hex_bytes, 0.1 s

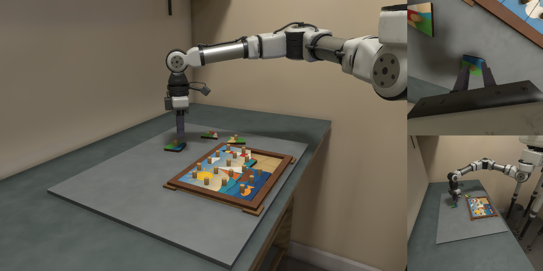R -79 317 890, 0 100 0, 17 0 -98, 28. Base. Camera 390, -1 35 94, 100 1 0

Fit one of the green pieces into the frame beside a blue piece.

7D97F681A800800800BF2800800800
